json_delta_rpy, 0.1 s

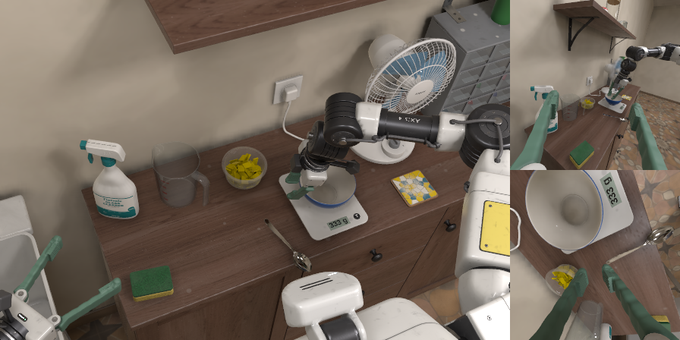R 648 -270 143, 25 8 -96, -92 33 -21, 26. L 505 251 369, 52 -85 -7, -85 -52 -3, 124. Camera -59 254 1349, 52 -30 -80, -42 -91 7

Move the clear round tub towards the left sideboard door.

{"right": {"position": {"x": 20.1, "y": 12.5, "z": -3.9}, "rotation": {"roll": 2.0, "pitch": 0.8, "yaw": -1.8}}}
